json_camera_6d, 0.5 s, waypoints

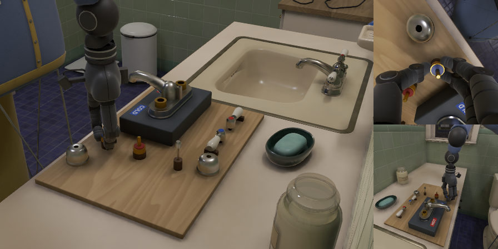R -169 24 923, -4 84 54, -34 -52 78, 15, tips 0 -20 176, 15 18 178, -15 18 178. Camera 543, 3 -86 -52
{"arm": {"position": [-0.169, 0.024, 0.923], "rotation": [-0.940, 0.155, -0.304, -0.339, -0.519, 0.785], "gripper": 0.015, "thumb": [0.000, -0.020, 0.176], "index": [0.015, 0.018, 0.178], "middle": [-0.015, 0.018, 0.178]}}

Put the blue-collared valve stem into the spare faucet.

{"arm": {"position": [-0.168, -0.014, 0.901], "rotation": [-0.940, 0.156, -0.304, -0.340, -0.519, 0.785], "gripper": 0.001, "thumb": [0.000, -0.006, 0.171], "index": [0.015, 0.007, 0.174], "middle": [-0.015, 0.009, 0.174]}}
